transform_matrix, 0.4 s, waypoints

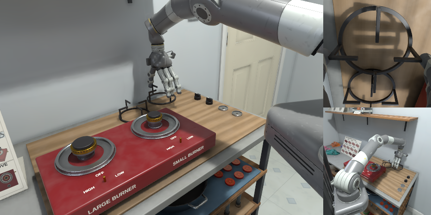R 698 367 926, -1 -1 -100, -85 -53 2, 141, tips 0 -85 177, 30 96 176, 0 79 181, -30 95 176. Base. Camera -275 455 1289, 90 -8 -43, -12 -99 -6
matrix: 0.527 -0.850 -0.013 0.698 -0.850 -0.527 -0.010 0.367 0.001 0.016 -1.000 0.926; gripper: 0.141; thumb: 0.000 -0.085 0.177; index: 0.030 0.096 0.176; middle: 0.000 0.079 0.181; ring: -0.030 0.095 0.176
base: 0.000 0.000 0.000

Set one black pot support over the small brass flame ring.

matrix: 0.665 -0.747 -0.008 0.658 -0.747 -0.665 -0.009 0.371 0.001 0.012 -1.000 1.006; gripper: 0.127; thumb: 0.000 -0.075 0.180; index: 0.030 0.095 0.176; middle: 0.000 0.065 0.184
